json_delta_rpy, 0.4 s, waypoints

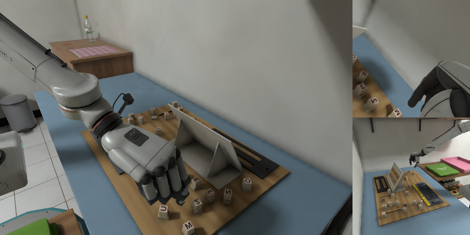R 474 -523 117, 13 -21 -97, 41 -88 25, 25, tips 22 34 176, 21 99 178, 9 62 105, -14 57 94, -30 55 85. Base. Camera 295 -806 511, 51 71 -49, 81 -58 0

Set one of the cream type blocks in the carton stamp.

{"arm": {"position": {"x": -4.5, "y": 0.0, "z": -6.6}, "rotation": {"roll": 4.9, "pitch": 3.0, "yaw": 4.9}, "grip": 0.18, "thumb": {"thumb_x": 0.0, "thumb_y": 0.2, "thumb_z": -0.1}, "index": {"index_x": 0.4, "index_y": 0.5, "index_z": 0.2}, "middle": {"middle_x": -0.2, "middle_y": 0.2, "middle_z": 0.8}, "ring": {"ring_x": -0.1, "ring_y": -0.1, "ring_z": -0.1}, "little": {"little_x": 0.1, "little_y": -0.2, "little_z": -0.4}}}
